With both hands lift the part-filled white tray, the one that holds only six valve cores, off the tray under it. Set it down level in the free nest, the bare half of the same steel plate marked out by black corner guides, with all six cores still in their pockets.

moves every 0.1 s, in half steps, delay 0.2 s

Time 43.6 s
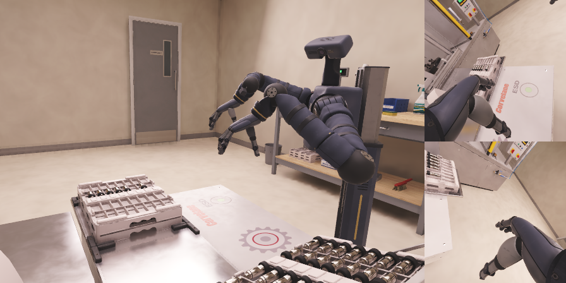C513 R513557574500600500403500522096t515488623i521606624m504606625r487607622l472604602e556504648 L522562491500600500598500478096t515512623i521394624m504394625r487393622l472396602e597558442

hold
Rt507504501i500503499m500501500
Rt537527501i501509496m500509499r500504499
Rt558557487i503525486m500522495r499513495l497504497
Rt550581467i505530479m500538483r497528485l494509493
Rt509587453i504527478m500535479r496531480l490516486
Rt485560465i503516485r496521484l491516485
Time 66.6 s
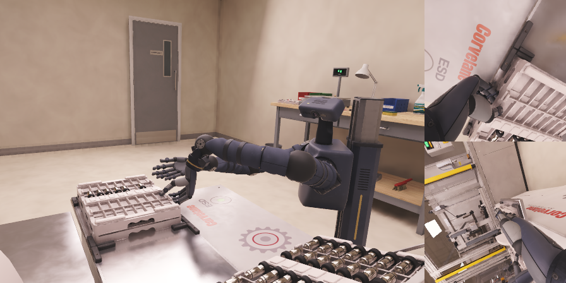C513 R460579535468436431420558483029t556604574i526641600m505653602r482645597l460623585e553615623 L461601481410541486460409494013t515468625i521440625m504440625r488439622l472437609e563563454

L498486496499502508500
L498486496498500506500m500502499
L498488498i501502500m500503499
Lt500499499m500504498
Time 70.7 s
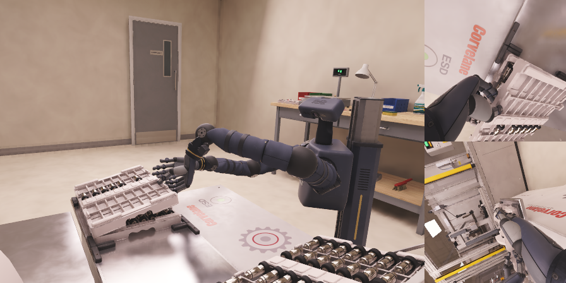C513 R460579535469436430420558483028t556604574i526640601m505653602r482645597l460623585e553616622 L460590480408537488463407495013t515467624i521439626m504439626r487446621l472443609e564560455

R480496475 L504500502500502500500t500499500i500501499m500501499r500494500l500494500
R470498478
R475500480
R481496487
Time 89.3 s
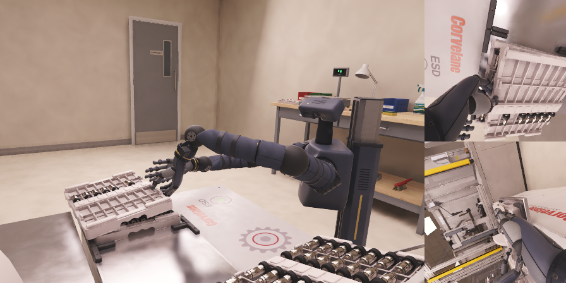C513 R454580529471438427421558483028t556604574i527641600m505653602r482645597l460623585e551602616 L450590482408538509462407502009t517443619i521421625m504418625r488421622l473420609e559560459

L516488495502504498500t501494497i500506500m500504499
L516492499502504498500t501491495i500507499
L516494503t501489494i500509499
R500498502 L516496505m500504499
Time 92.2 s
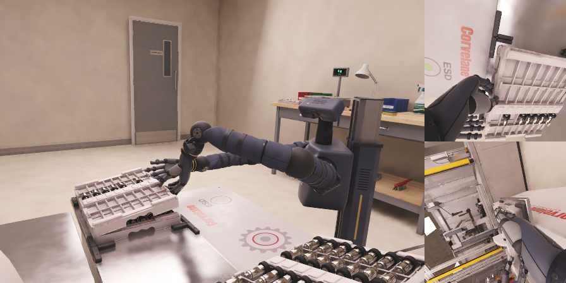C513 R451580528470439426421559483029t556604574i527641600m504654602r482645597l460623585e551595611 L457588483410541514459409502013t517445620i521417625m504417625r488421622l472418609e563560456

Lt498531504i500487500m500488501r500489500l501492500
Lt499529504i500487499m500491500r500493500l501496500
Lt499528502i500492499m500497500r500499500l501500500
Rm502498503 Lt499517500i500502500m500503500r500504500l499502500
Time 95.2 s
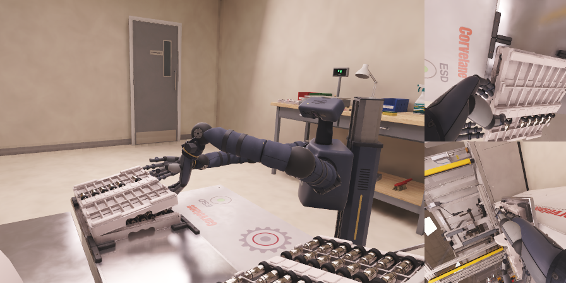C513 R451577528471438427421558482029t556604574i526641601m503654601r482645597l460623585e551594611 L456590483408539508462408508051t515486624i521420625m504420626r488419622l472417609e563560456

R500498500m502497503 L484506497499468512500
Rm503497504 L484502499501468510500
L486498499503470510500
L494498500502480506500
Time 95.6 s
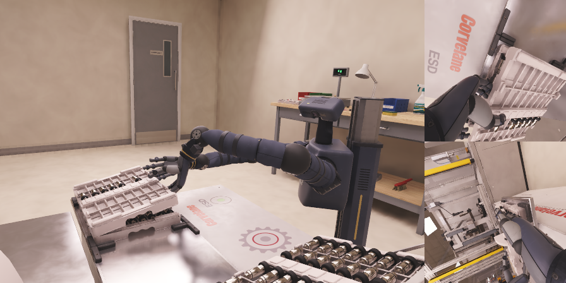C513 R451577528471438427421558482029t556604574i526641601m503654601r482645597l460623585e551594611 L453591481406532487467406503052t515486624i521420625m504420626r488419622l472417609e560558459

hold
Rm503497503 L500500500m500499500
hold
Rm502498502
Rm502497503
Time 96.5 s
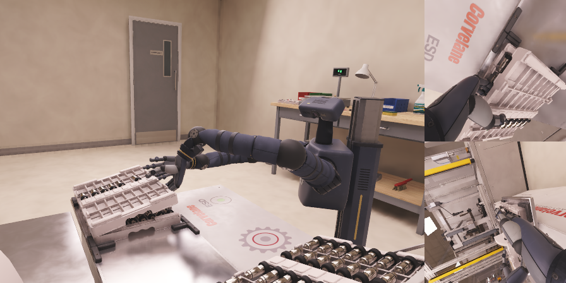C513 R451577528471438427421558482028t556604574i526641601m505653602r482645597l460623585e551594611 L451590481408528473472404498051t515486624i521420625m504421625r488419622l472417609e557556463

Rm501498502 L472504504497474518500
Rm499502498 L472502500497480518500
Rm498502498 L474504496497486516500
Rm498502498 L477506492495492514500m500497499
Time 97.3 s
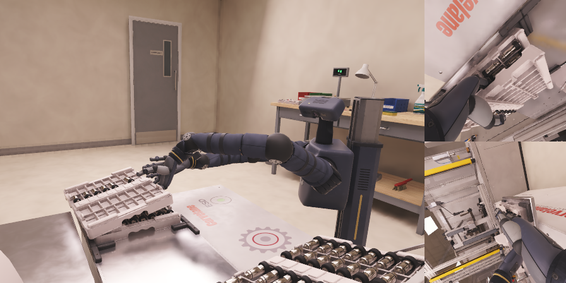C513 R451576528471438427420558482028t556604574i526641600m504653602r482645597l460623585e551594611 L442590481413509452492400495045t515484624i521422625m504425625r487422622l472416609e550554472

L498510496496498504500t500496500i500505500m500499500r500505500
Lt500496500i500505500r500505500
L498510496496500502500t500496500i500505500m500497500r500506500
L498512496494500502500t500496500i500505500r500506500
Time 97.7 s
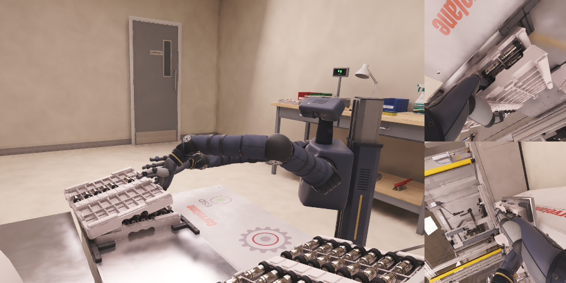C513 R451576528471438427420558482028t556604574i526641600m504653602r482645597l460623585e551594611 L441590480413507451494400496034t515479624i521429625m504431625r487429622l472417609e550554472

L498514496t500496500i500501500r500506500
L498516496494500502500t500496500r500501500
L498516496492500503500t500496500i500499500
L498516496492500503500t500496500r500499499
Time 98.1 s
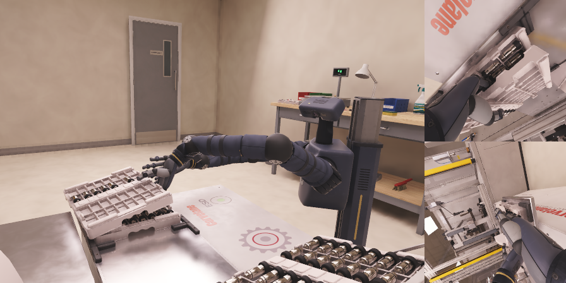C513 R452576528471438427420558482028t556604574i526641600m504653602r482645597l460623585e551594611 L442590481413505452495400498028t515475624i521432626m504433625r487434622l472417609e550554472

L498516494492500505500t500496500
Lt499496500
L495516492494498504500t499496500
Lt500496500
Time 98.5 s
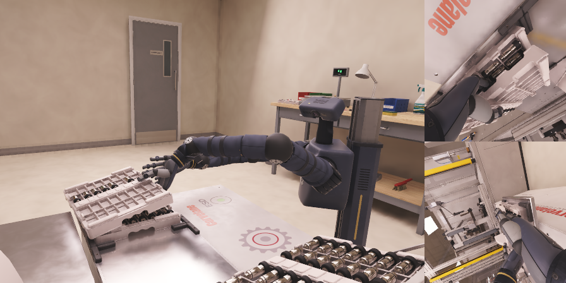C513 R452576528471438427420558482029t556604574i526641600m504653602r482645597l460623585e551594611 L442590481412502452497400501023t516470624i521431626m504433625r487433621l472417609e550554472

L496516494496500502500t500496500
Lt500496500
Lt500498500
Lt501490496i500507498m500503499r500501500l500502500
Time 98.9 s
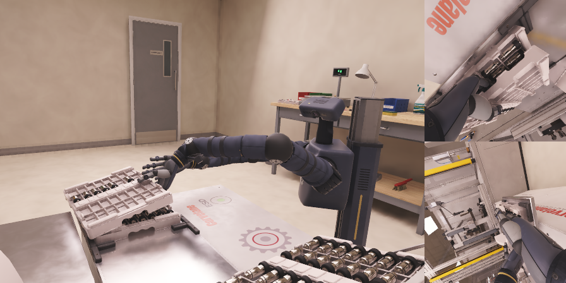C513 R452576528471438427420558482029t556604574i526641600m504653602r482645597l460623585e551594611 L442590481413501451498400502019t515466625i521431626m504433625r487433621l472417609e550554472

Lt502478491i500514497m500507498r500502500
L498508496500500498500t504469484i499519494m501510496r501504499l500503500
R498504498 L500498500504500496500i499516495l500503500
R500504500 L502492500504500498500t504469485i499517495m501510496r500504499l500503500
L506488498502502500500l500503500
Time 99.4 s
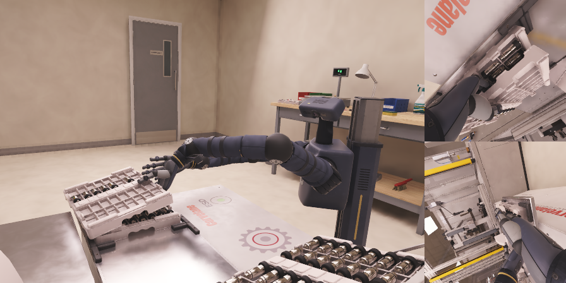C513 R451577528471438427420558482029t556604574i526641600m504653602r482645597l460623585e551594611 L442591481413503452496400500014t515463624i521434625m504434626r488434621l472420609e550554472

R500500502 L510486495500504500500i500518494r500504499l500503500
L514486495500506500500
L516490497502506502500l500503500
L516492499502506504500
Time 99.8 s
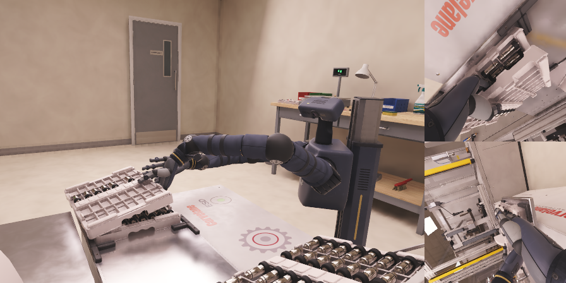C513 R451577528471438427421558482029t556604574i526641600m504653602r482645597l460623585e551595611 L443589480412506453494400499015t515463624i521433626m504433626r487434621l472424609e552553470

L516494501
L516494503500502502500m500512495l500502500
L515496507
L513498507e505506492
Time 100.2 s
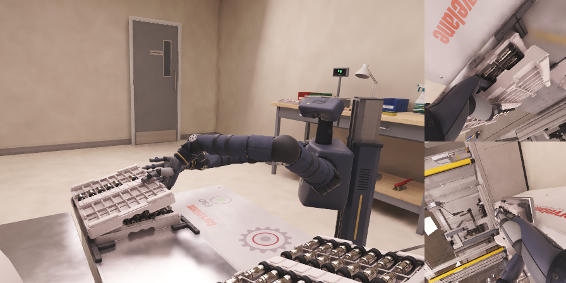C513 R451577528471438427421558482029t556604574i526641600m504653602r482645597l460623585e551595611 L446588480410506457495400498015t515463624i522433625m504433626r488434621l472426609e555554467

L513498507l500502500
L511496507
L513494509
L513494509l500502500
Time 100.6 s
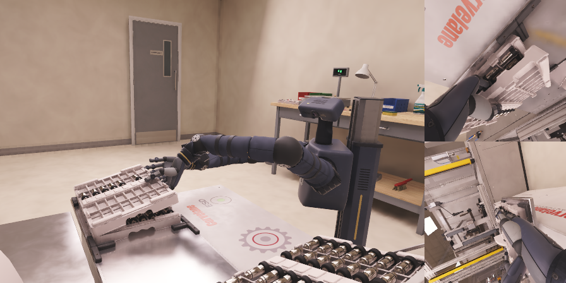C513 R451578528471438427421558482029t556604574i526641600m504653602r482645597l460623585e551595611 L448589481410506457495400498014t515463624i522433625m504433625r488434621l472428609e556554465

Ri500500499 L509496507
L509494507
Ri500500499 Ll500502500
Ri501504495
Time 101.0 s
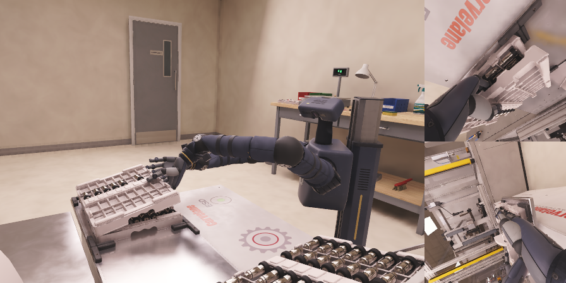C513 R451577528471438427421558482028t556604574i526641600m504653602r482645597l460623585e551595611 L449589482410505457495400498015t515463624i522433625m504433625r488434621l472430609e556554465

R504496502
L509494507
hold
R504494502 L504492506
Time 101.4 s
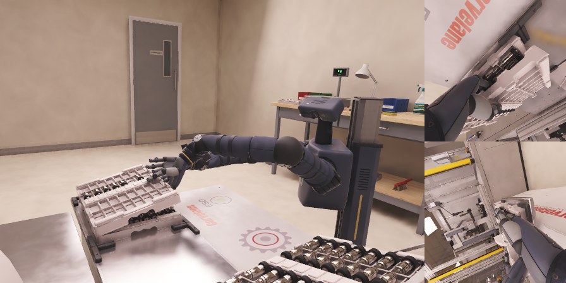C513 R451577528471438427421558482028t556604574i526640601m504653602r482645597l460623585e551595611 L449589482410505457495400498015t515463624i522433625m504433625r488434621l472431609e556554465

R504492502 L502492502t503476490i499514496m500509497
R504488502 L500494500500500498500t501490497i499505499m500504499r500501500
R502488502 L498498500t500501500i500499500m500499500r500499500l500499500
R500490502 Lt500502500i500498500m500498500r500498500l500497500
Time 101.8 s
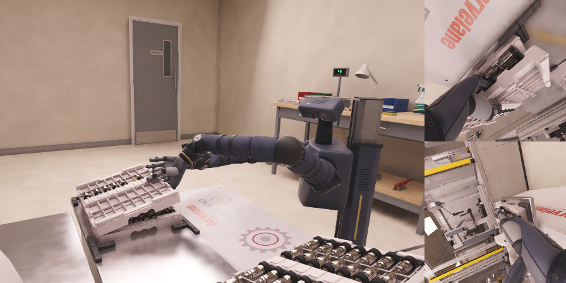C513 R451577528471438427421558482028t556604574i527640601m504653602r482645597l460623585e551595611 L449588482410505457495400498015t515463624i522433626m504433625r488434621l472432609e556554465

R500494502 L498500500502500500500t500503500i501497500m500497500r500496500l500496500
R502496500 L500500500504498500500t500504500i500496500m500496500r500496500l500495500
Rm502498502 L500502500502498502500t500514500i500491500m500491500r500491500l500491500
L496502500502498502500i499494500m500493500r500494500l500494500
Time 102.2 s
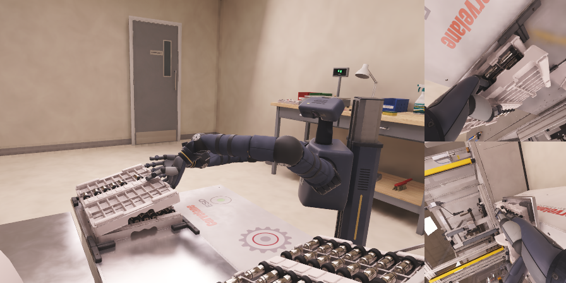C513 R451575528471438427421558482029t556604574i527640601m503655600r482645597l460623585e551594611 L449588482410507456494400497023t515467624i522429626m504429626r487430621l472428609e556554466

Rm503497503 L492502499502498502500t500510500i500499500m500498500r500498500l500498500
Rm503497504 L486502499500496502500m500502499r500501500
L482504499
Rm503497504 L482504499500496500500m500501500
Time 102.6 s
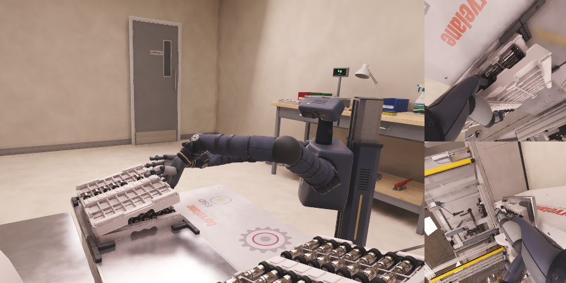C513 R451575528471438427421558482029t556604574i527640601m503655600r482645597l460623585e551594611 L447589481411506455495400495040t515479624i521424626m504424626r487425622l472422609e555554466

L484502497500494502500
Rm503497504 L486502499
L490502501498498500500t500497500i499505500m500503500r500503500l500504500
R500498500 L496502500t500496500i499506500m500505500r500505500l500506500
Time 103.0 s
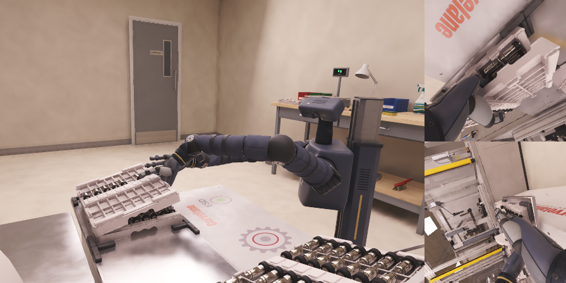C513 R451575528471438427421558482029t556604574i527641601m504654601r482645597l460623585e551594611 L443589481413505452497400496039t515480624i522425626m504426625r487425622l472423609e552554470

Rm502498502 L500502500496500500500t500496500i500507500m500505500r500505500
Rm502498503 L502502500494500502500t500496500i500507500m500505500r500505500l500505500
Rm502498502 L502500500492500503500t500496500i500507500m500505500r500505500l500505500
Rm502498502 Lt500496500i500507500m500505500r500505500l500505500
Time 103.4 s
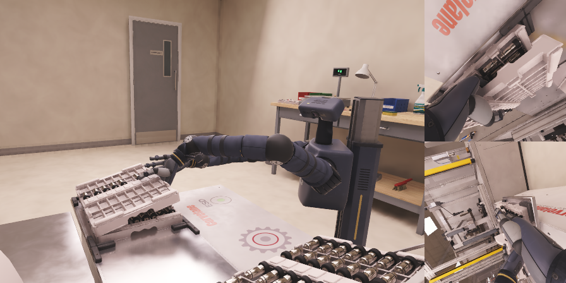C513 R451575528471438427421558482029t556604574i527641601m505654602r482645597l460623585e551593611 L442590481413504451497400498030t515476624i521432626m504431625r488430622l472428609e550554471

L500498500496500500500t500496500i500502499m500505500r500505500l500505500
Rm502498502 Lt500496500i500501499m500505500r500505500l500505500
Rm501497502 Lt500496500m500505500r500505500l500505500
Lt500497499i500503499m500502499r500506500l500506500
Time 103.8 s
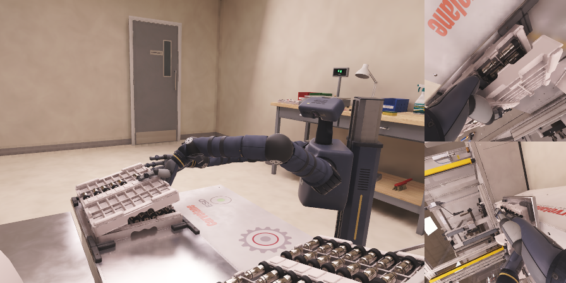C513 R451575528471438427421558482028t556604574i527641601m505653602r482645597l460623585e551593611 L442590481413502451497400502019t516471624i521436626m504437626r488437622l472435609e550554472

Rm501498502 Lt501484495i499510497m500505497
Lt502473489i499516495m501508496r500504498
Lt503468487i499518494m501509496r501506498
Rm501497503 Lt503469487m501510496
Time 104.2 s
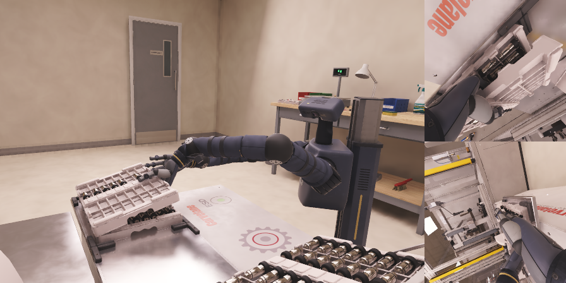C513 R451575528471438427421558482028t556604574i527641601m505652603r482645597l460623585e551593611 L442590481413502451497400502016t515469624i521438625m504438625r487440622l472441609e550554472

Rm500498502 Lm500510496r501505498l500501500
Rm500498502 Li500518493r501506498
Rm500499501 L500498502e503488508
Le505470520
Rm501499501 Le508460528
Le508460532
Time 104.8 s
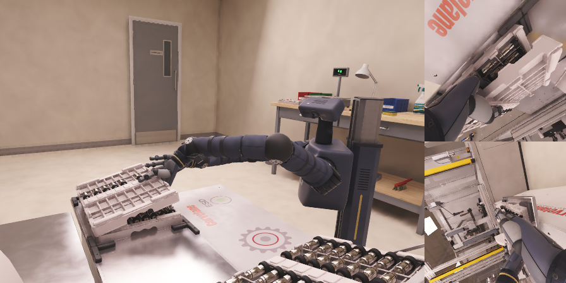C513 R451575528471438427421558482028t556604574i527641601m504652603r482645597l460623585e551593611 L442590481413502451497400501015t516469624i522439625m504439625r488440622l472442609e550553472

Le506462534
Le507462538
Le507466538
L502496500
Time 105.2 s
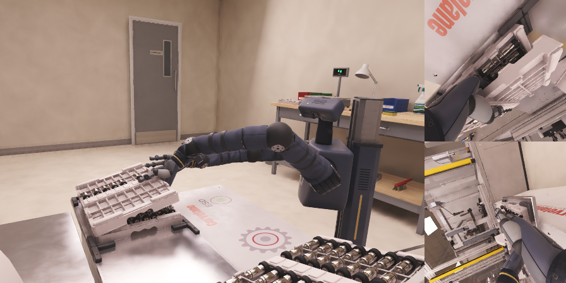C513 R451575528471438427421558482028t556604574i527641600m504652602r482645597l460623585e551593611 L442590481413502451497400502015t516469624i522439625m504439625r488440622l472442609e552544479

hold
Rm501499502
hold
hold
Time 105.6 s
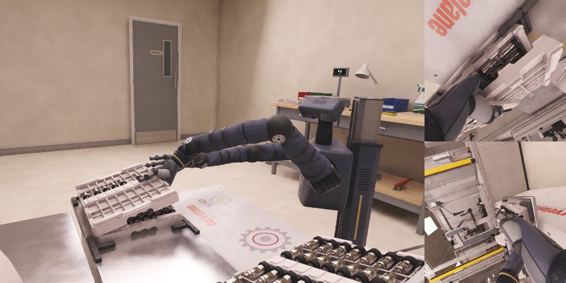C513 R451575528471438427421558482028t556604574i527641600m504652602r482645597l460623585e551593611 L442590481413502451497400501015t516469624i522439625m504439625r488440622l472442609e552540484

R502496502500500502500m501499501 L502496502496500504500
R502494502 L502494502494500506500e500502496
R502492502498500502500m501500501 L502492502491502509500e499506490
R502492500 L502490500485502511500e499508488
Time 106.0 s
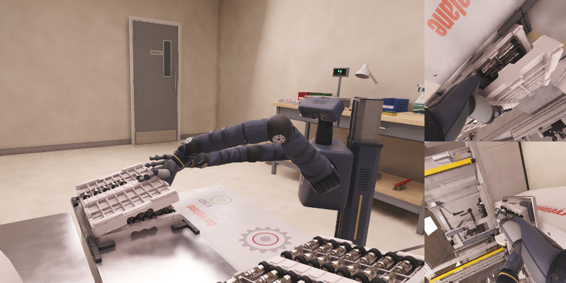C513 R451575528471438427421558482028t556604574i527641600m504653603r482645597l460623585e551594611 L442590481413501451498400502015t516469624i522439625m504439625r488440622l472442609e552540484

R502492500 L504486500485500513500e499506492
R502492502m501500500 L504484502487500515500e500506494
R504492502 L506484504487500515500e500506494
R504492504 L508486505489500515500e499504492
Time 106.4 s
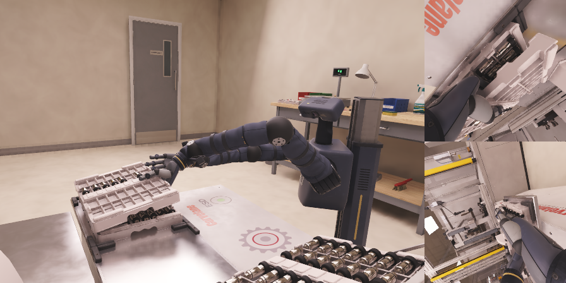C513 R451574528471437428420557482029t556604574i527641600m504654602r482645597l460623585e551593611 L443589481413492452504401510015t517468624i522438626m504439625r488441622l472442609e552542482

R504494504 L511486507491498513500e501506490
R504494504 L511488507493500511500e501508490
L508490505495500510500e501508490
L506492504495500508500e499508490
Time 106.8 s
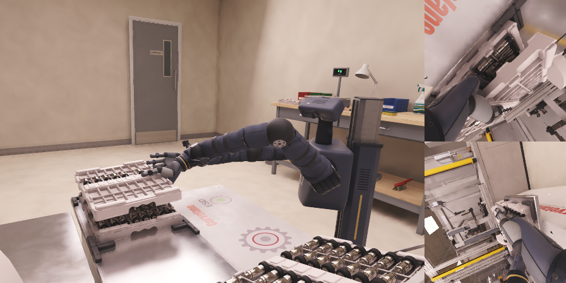C513 R452573528471437428420558482029t556604574i527641600m504654601r482645597l460623585e551593612 L444586482414481453512402517015t517468624i522438626m504439625r488441622l472442609e553543480

R504496500 Lt500470487r500506497
L502496502496500504500
hold
Rm500499500
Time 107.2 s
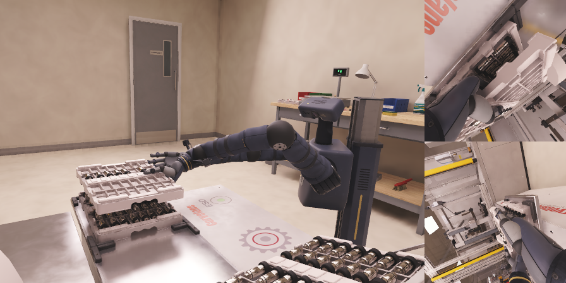C513 R452572528471437428420557482029t556604574i527641600m505654601r482645597l460623585e551594613 L445584482415476453516403520015t517468624i522438626m504439625r488441622l472442609e553544478

hold
R504498498 L504498498e501506490
R508496495m500498502 L508498495e505510482
R514496493500496500500m500497503 L513496491e508512477
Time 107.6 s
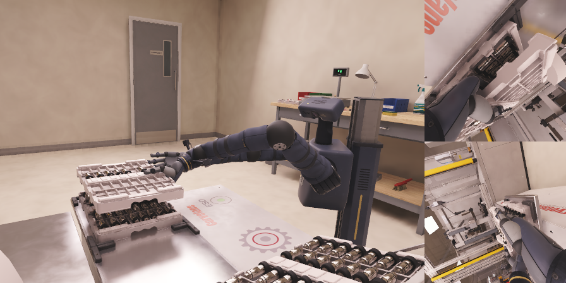C513 R452572528471437428420557482029t556604574i527641600m504654601r482645597l460623585e551594613 L445584483415475453517404520015t517468624i522438626m504439625r487442621l472442609e553545477

R519498491500494500500 L519494489e514510473
R525496486500494502500m501497503 L525496484e520508471
R531496484500494502500m501497503 L533496478
R537498481500492500500 L538496473
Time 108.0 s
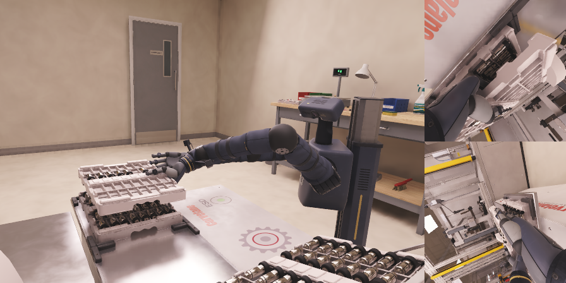C513 R455572527473438427421558480028t556604574i527641600m504653602r482645597l460623585e551595614 L448585481415475453517404520015t517468624i522438626m504439625r487442621l472442609e554546473

R541496477498488502500 L542494471496500502500t499470487i498520492r501504498
R546496475498488502500m501498502 L548496469
R550496472500488500500i500500499 L554496464
R554498470500486500500 L558496462498498502500
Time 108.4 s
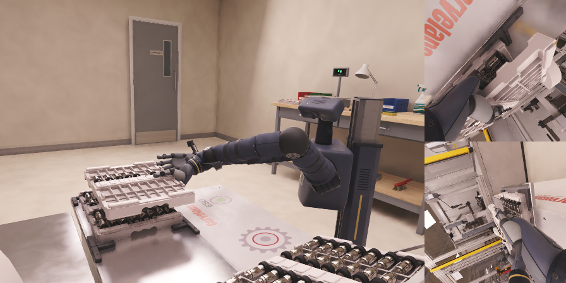C513 R462572522478437425422557475028t556604574i527641600m504651603r482645597l460623585e550598617 L456584475415475454517404520015t517468624i522438626m504439625r488442621l472442609e561547465

R556498468500484502500i500500499 L559496460
R558498466500484502500i500504495 L563498456e562544442
R560498466500482502500m500499502 L567496455496498502500e566556441
R558498470500484502500 L563496460e563560450
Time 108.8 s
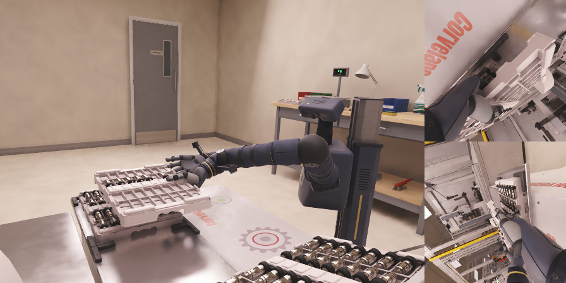C513 R474572515485437423425558467026t556604574i526639603m505651603r482645597l460623585e550601619 L468584466415475453517404520015t517468624i522438625m504439625r488442621l472442609e573552454

R552498474500486502500 L556496466t498470487r500503499
R548500475500486500500m501500501 L552498468
R550498472500486500500 L554498466498500500500
R554500470498484502500m501500500 L558498462
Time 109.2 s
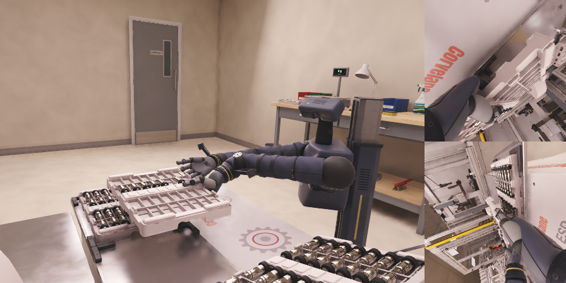C513 R486572508494438422429558459027t556604574i526640601m504652604r482645597l460623585e550601620 L481584457415475453517404521015t517468624i522438625m504439625r488442621l472442609e587564443

R558500468498484502500m501500500 L565498457498498500500
R560502466500484502500 L567502455500498498500
R560504468500484502500 L567504455500498498500e586462520
R558504470500484500500 L567504459500498498500e582472522
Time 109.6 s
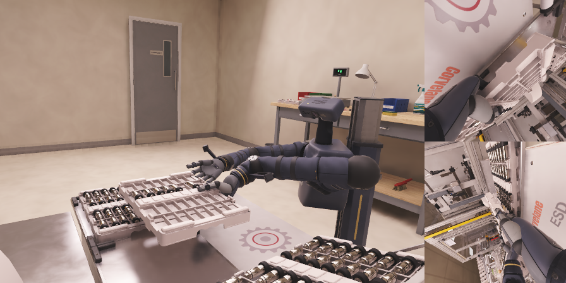C513 R497572501503437422434557451028t556604574i526640601m504654602r482645597l460623585e550599619 L494585449415476453515403521015t517468624i522438625m504439625r488442621l472442609e604560442

R554504472500484500500m502500501 L564504464500498498500e578476525
R552504474500486502500 L560502466500500498500e570480527
R547504477500488502500m502500500 L554504468502500496500t497470487e564486526
R543504477500488502500m502499501 L548504471e554490524
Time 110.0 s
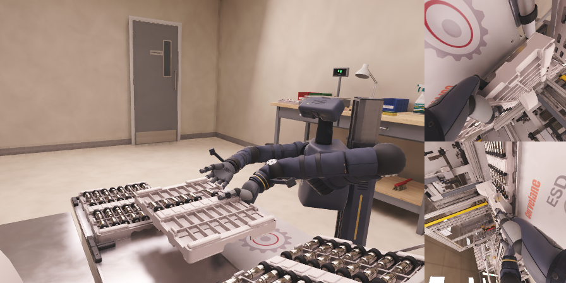C513 R512574493513437423442558443029t556604574i526640601m504655600r482645597l460623585e550597617 L510587439415480452512403519015t517468624i522438625m504439625r488442621l472442609e626551448

R537504479500490500500 L542504475500500498500e547504517
R533504484500492500500m502499501 L537502477500500498500e545520507
R527502486500492502500m502500499 L531500482498498498500e536524502
R521500489498494502500 L523500486498498498500e526520500
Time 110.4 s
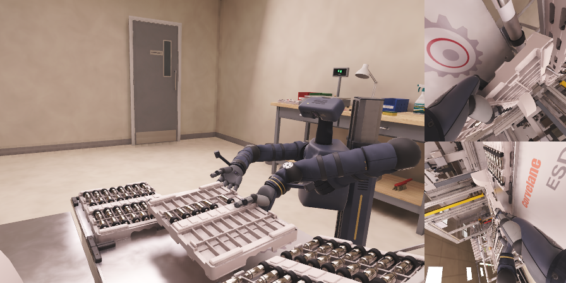C513 R520575489519438424446558439028t556604574i526640601m504653603r482645597l460623585e551595615 L519589433414484452509402517015t517468624i522438625m504439625r488442621l472442609e635550452

R514500493 L515500491e518518499
R510500497500498500500m501501498 L510498495e514518497
R506498500m501501497 Le508514495
Rm501502497 L502496500
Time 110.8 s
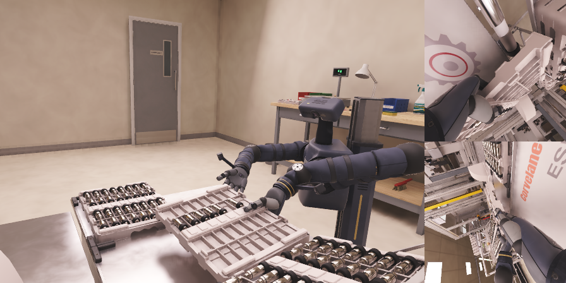C513 R524576486522437425448557436028t556604574i526640601m505652604r482645597l460623585e551595613 L524590429414486451507402516015t517468624i522438626m504439625r488442621l472442609e641554453

Rm501502496
Rm501502496
Rm501503495 Lt496470487
Rm501503494
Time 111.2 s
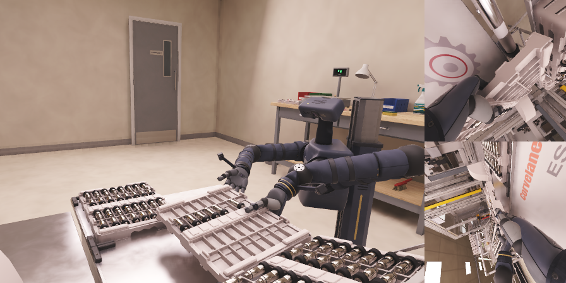C513 R525576486523438425449558436028t556604574i526641601m505652604r482645597l460623585e551595613 L524590429414486451506402516015t517468624i522438625m504439625r488442621l472442609e642555452

Rm501503494
Rm501504492
hold
Rm501504492
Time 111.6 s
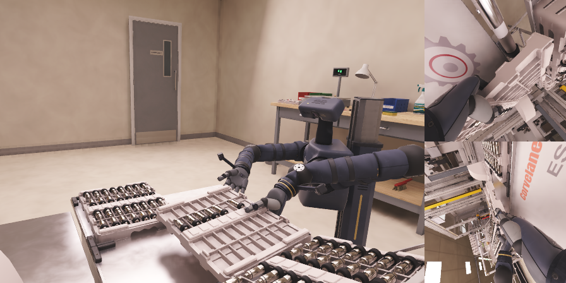C513 R525576486523438425449558436029t556604574i526641601m504654601r482645597l460623585e551594613 L524590429414486451506402517015t516468624i522438625m504439625r488442621l472442609e641555452

Rm501502494
Rm501500498
Rm501497502 Le502506498
R502500500m501498504 L500498500498502500500e504512496
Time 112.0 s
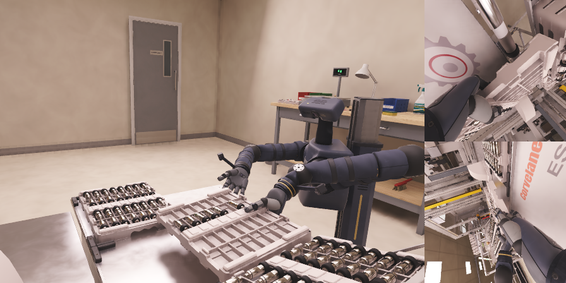C513 R525576486523438425449558436032t556604574i526641601m504660591r482645597l460623585e551594613 L524590429414486451506402517015t515468624i522438625m504439625r488441621l472442609e641555452

R504502498m501498505 L500500498500502498500e503518492
R506502498500498500500m501497505 L502504496502502498500e504516494
R506502498m501497505 L502508496502502498500e502510496
R506504496m500497505 L502510496502502498500e500506498
